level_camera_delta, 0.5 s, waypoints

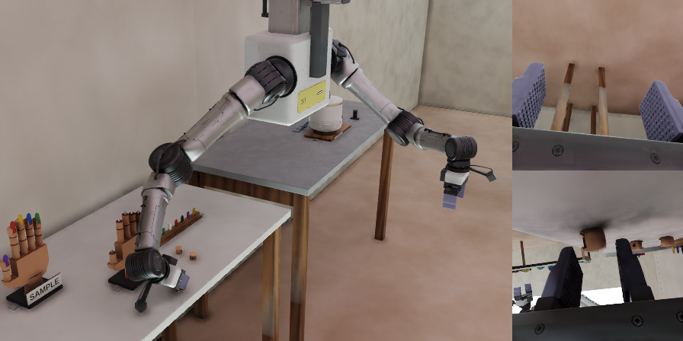R -214 905 1408, 37 67 65, -87 0 50, 36. L 633 804 1725, 0 100 0, -52 0 -86, 94. Camera 1719, 0 38 93, 100 0 0

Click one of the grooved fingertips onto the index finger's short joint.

R500510500500501500464 L500500500
